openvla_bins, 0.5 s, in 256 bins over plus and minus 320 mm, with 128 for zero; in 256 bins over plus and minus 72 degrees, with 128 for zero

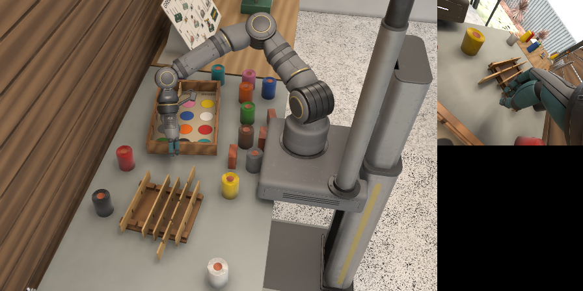R -131 11 1364, 1 70 71, 6 71 -70, 12, tips 12 27 105, 17 52 106, 3 52 105. Base. Camera 1878, 0 -70 -71

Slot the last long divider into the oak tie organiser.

131 159 103 127 78 78 40 128 128 128 128 128 128 128 128 128 128 128 128
